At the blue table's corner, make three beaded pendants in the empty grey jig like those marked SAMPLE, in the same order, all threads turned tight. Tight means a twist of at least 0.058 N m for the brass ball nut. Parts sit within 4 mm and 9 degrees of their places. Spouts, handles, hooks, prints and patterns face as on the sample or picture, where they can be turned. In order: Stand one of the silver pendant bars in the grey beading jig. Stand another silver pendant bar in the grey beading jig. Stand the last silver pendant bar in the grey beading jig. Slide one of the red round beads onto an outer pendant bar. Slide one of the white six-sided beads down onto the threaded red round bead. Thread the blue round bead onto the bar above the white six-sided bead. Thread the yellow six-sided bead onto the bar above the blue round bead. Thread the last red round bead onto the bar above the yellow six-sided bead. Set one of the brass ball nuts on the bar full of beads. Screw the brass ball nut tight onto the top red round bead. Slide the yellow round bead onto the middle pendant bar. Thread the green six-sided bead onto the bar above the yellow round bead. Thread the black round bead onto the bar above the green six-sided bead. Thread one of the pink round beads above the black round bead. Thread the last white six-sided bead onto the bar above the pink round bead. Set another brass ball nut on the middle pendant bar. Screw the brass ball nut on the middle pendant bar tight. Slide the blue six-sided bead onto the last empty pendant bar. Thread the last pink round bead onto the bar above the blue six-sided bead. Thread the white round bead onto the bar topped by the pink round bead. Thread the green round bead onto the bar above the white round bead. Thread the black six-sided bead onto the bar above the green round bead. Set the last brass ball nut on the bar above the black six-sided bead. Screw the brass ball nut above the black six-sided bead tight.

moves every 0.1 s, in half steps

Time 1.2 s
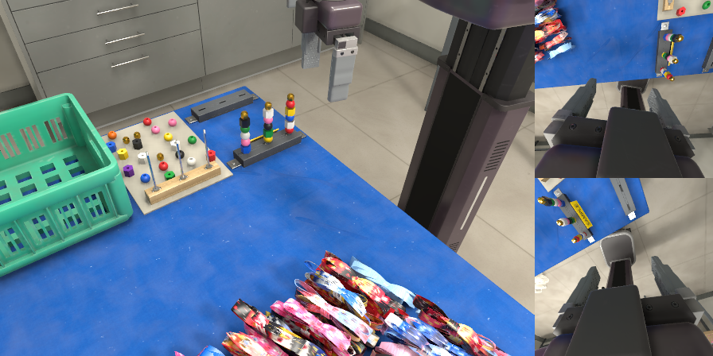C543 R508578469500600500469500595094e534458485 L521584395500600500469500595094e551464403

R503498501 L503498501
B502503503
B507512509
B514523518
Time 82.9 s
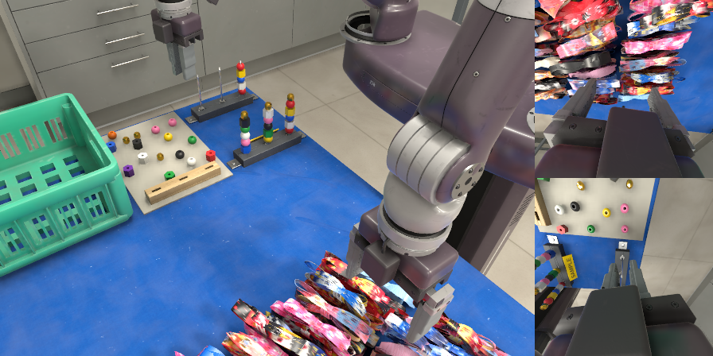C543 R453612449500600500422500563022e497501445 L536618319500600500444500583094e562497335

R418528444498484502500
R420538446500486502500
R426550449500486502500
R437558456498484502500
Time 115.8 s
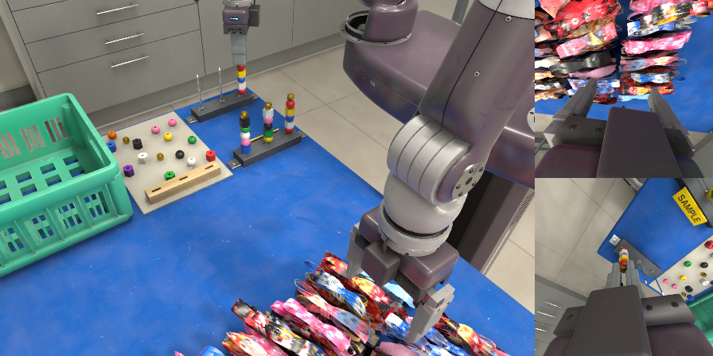C543 R484614471499600500490500401013e513495457 L536618319500600500444500583094e562497335

hold
R502498500500500500507
hold
hold
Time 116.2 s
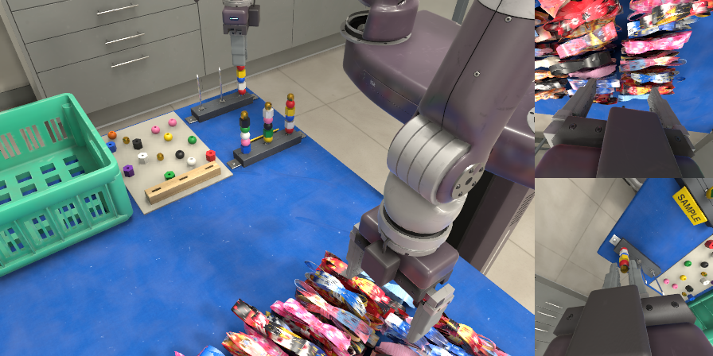C543 R484614471499600500490500401020e513495457 L536618319500600500444500583094e562497335

hold
R502498500500492500500
R502498500500454500500
R502498500500412500500
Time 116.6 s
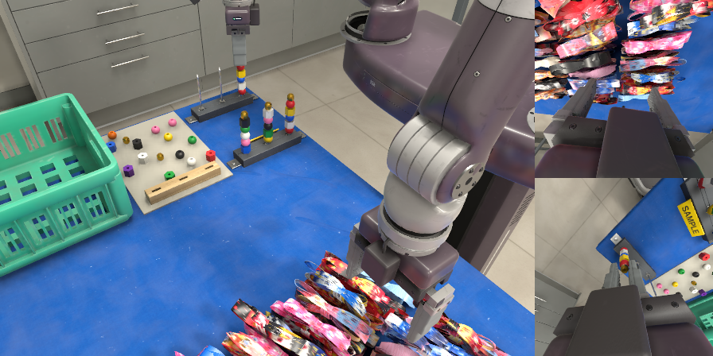C543 R484614471500600500514500401020e513495457 L536618319500600500444500583094e562497335

R502498500500394502500
R502498500500392502500
R502498500500392500500
R502498498500392500500
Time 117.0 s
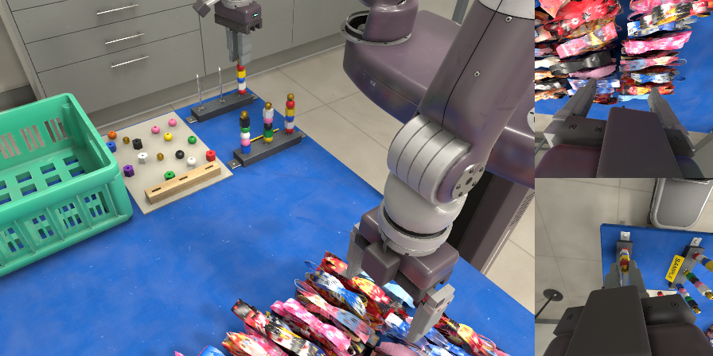C543 R483614471499600500583501444020e513495457 L536618319500600500444500583094e562497335

R502498500500392500500
R504498500500390500500
R504498500500390500500
R502498500500392500500
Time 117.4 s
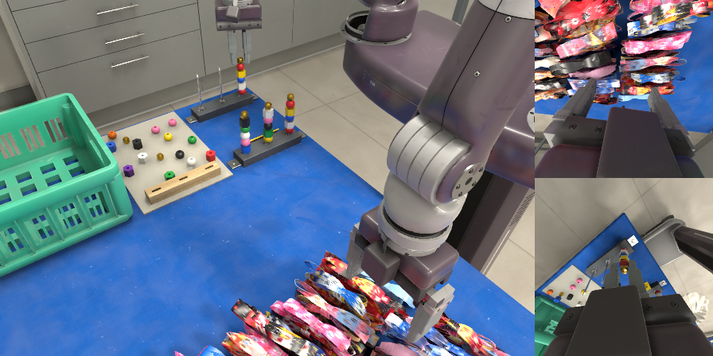C543 R484614471499600500597501524020e513495457 L536618319500600500444500583094e562497335

R502500500500392500500
R502500500500390500500
R502498500500392500500
R502498500500392500500
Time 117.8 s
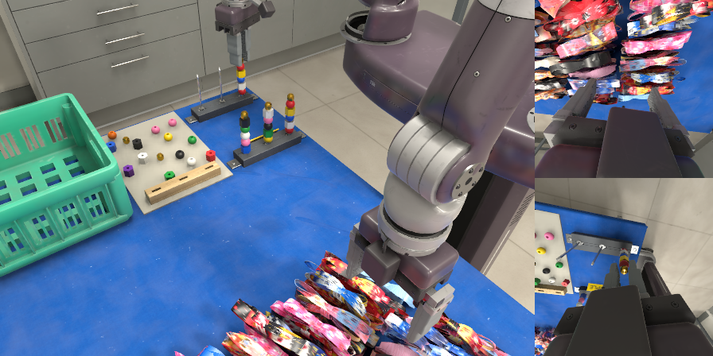C543 R484614471499600500548500588020e513495457 L536618319500600500444500583094e562497335

R502498500500392500500
R502498500500392500500
R502498500500392502500
R502498500500392502500
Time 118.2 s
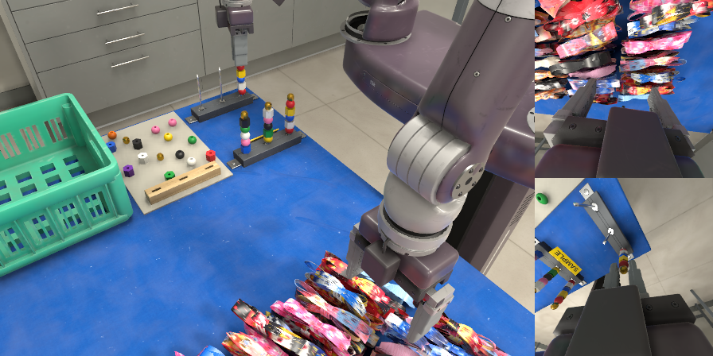C543 R483614471499600500467500595020e513495457 L536618319500600500444500583094e562497335

R504498500500392500500
R504498500502390500500
R502498500502390500500
R502498500500392500500
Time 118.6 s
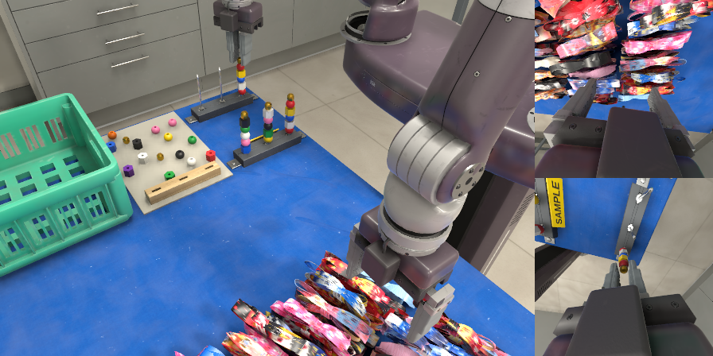C543 R484614471499600500408499539020e513495457 L536618319500600500444500583094e562497335

R502498500500392500500
R502498500500392500500
R502498500500392500500
R502498500500398502500
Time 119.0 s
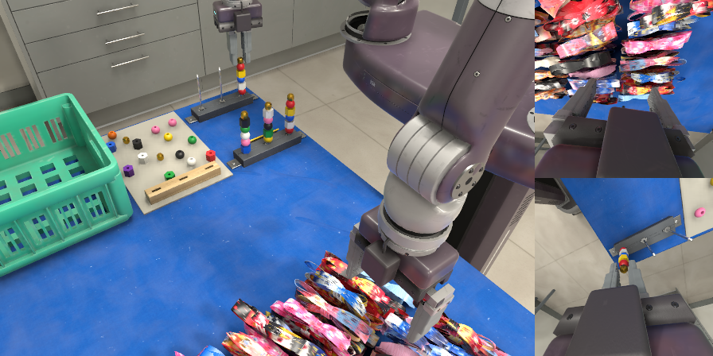C543 R484614471500600500409500459020e513495457 L536618319500600500444500583094e562497335

R502498500500428502500
R502498500500464500500
R502498500500486500500
hold
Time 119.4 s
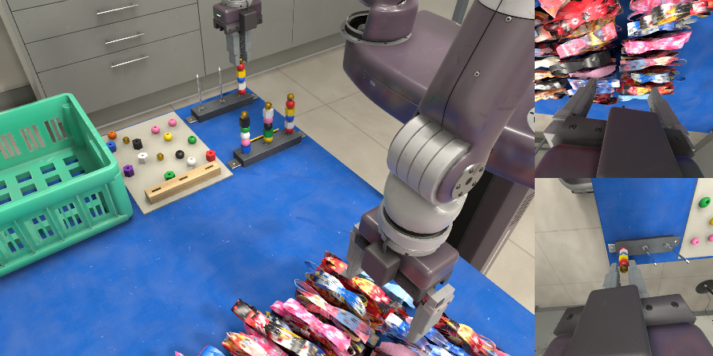C543 R484614471499600500423499436020e513495457 L536618319500600500444500583094e562497335

hold
R502498500500502500490
hold
hold
hold
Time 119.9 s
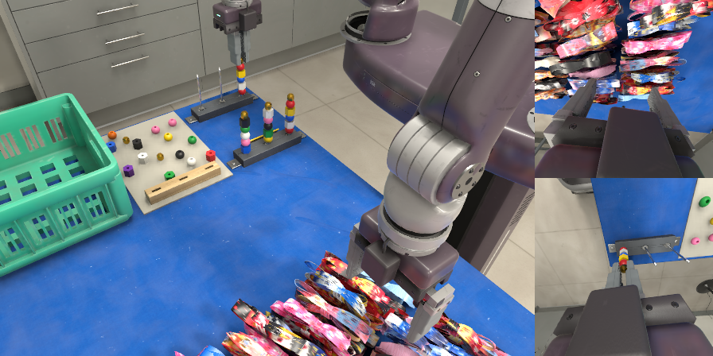C543 R483614471499600500422500437013e513495457 L536618319500600500444500583094e562497335

R504498500500502500500
R504498500500514500500
R502500500500530500500
R502500498500560500500
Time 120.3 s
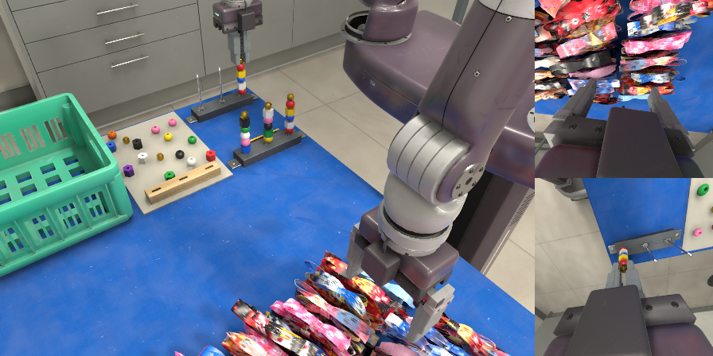C543 R484614471499600500412499452013e513495457 L536618319500600500444500583094e562497335

R502500498500590500500
R502500500500602500500
R502500500500604500500
R502500500500604500500
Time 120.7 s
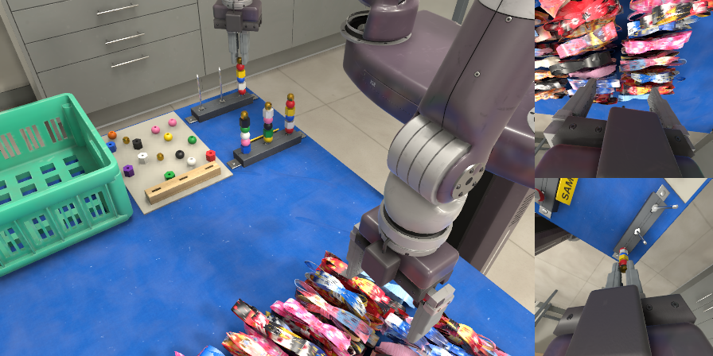C543 R484614471499600500404499527013e513495457 L536618319500600500444500583094e562497335

R502500500500604500500
R502500500500602500500
R502500500500602500500
R502498500500604502500
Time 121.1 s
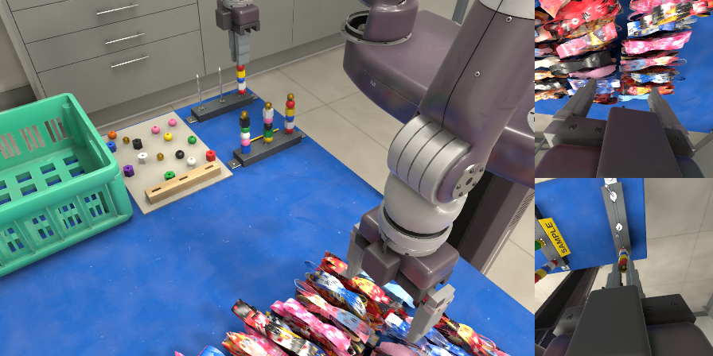C543 R484614471500600501451499587013e513495457 L536618319500600500444500583094e562497335

R502498500500604502500
R500498500498604500500
R500498500498604500500
R502500500500604500500
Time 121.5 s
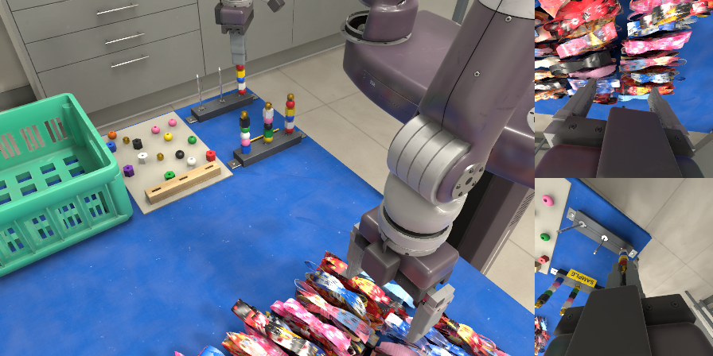C543 R484614471500600500529500596013e513495457 L536618319500600500444500583094e562497335

R502498500500604500500
R502498500500602500500
R502498500500602502500
R502498500500604502500
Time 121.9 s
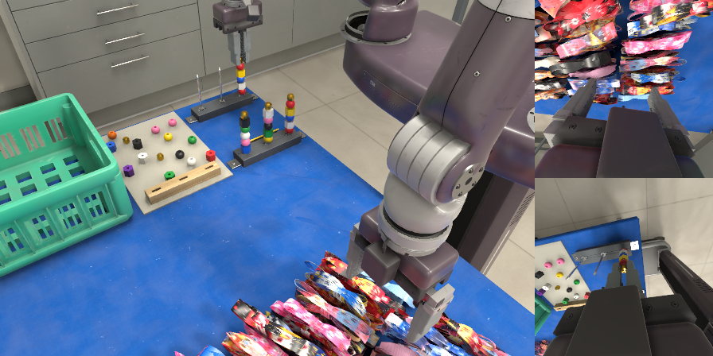C543 R484614471499600500588501547013e513495457 L536618319500600500444500583094e562497335

R502498500500604500500
R502498498500604500500
R502498498500596500500
R502498500500560500500
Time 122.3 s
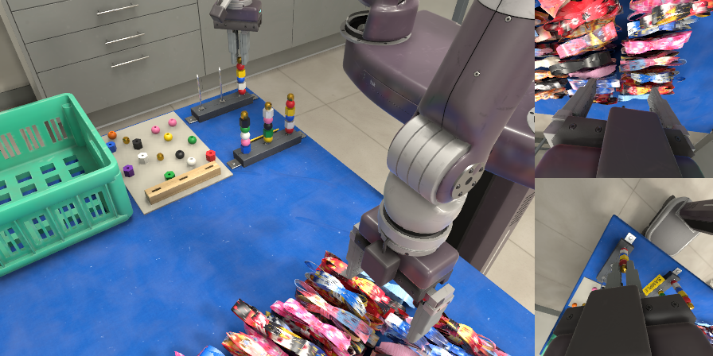C543 R484614471500600500597500476013e513495457 L536618319500600500444500583094e562497335

hold
R502498500500504502500
hold
hold
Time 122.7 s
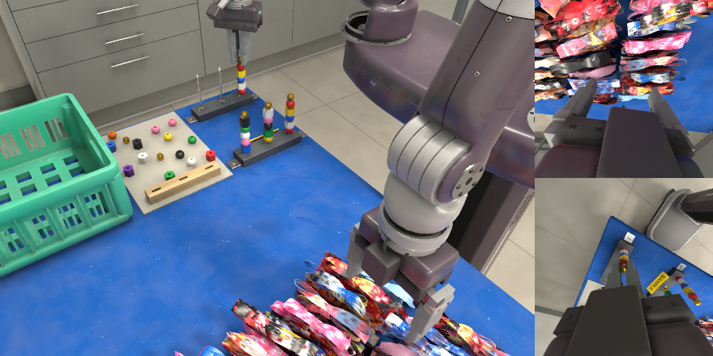C543 R484614471499600500596501472013e513495457 L536618319500600500444500583094e562497335

R502498500500514500500
R502498500500530500500
R502498500500536500500
R502498500500536500500
